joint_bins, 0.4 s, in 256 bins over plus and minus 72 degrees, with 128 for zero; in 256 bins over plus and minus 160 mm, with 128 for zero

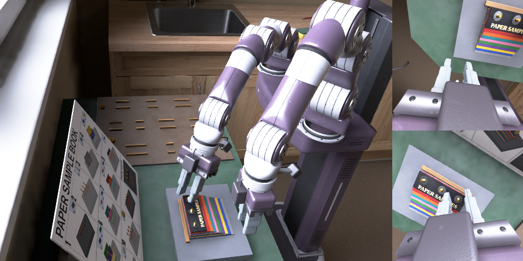R joints -52 65 4 47 -6 44 16, 466 306 882, 26 22 -94, 64 -77 0, 28. L joints 41 16 30 88 0 45 -41, 361 456 934, 0 0 -100, 0 -100 0, 28. Torso joints 668. Base. Camera 623 941 1555, -20 -79 -59, -98 19 8

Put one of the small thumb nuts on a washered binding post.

138 110 137 148 127 117 128 76 128 128 128 128 128 128 128 75 128 128 128 128
